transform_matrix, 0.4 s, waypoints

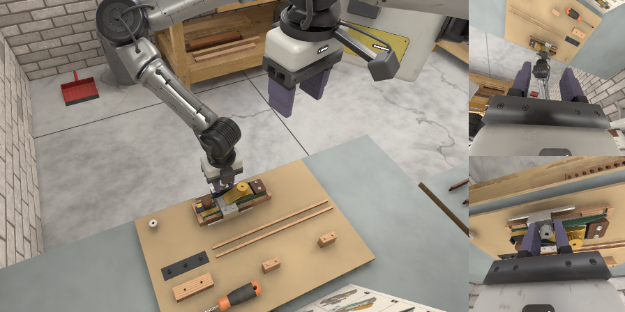R 376 -178 85, 1 1 -100, -81 59 0, 27. L 439 -1 502, 0 0 -100, 93 -36 0, 52. Base. Camera 807 115 808, -56 -33 -76, -52 86 0
right matrix: -0.590 -0.807 0.008 0.376 -0.807 0.590 0.006 -0.178 -0.010 -0.003 -1.000 0.085; gripper: 0.027
left matrix: 0.360 0.933 0.002 0.439 0.933 -0.360 0.004 -0.001 0.004 0.000 -1.000 0.502; gripper: 0.052
base: 0.000 0.000 0.000

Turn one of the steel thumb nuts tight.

right matrix: -0.498 -0.867 0.003 0.376 -0.867 0.498 0.002 -0.178 -0.003 -0.002 -1.000 0.084; gripper: 0.009
left matrix: 0.360 0.933 0.002 0.439 0.933 -0.360 0.003 -0.001 0.004 0.000 -1.000 0.502
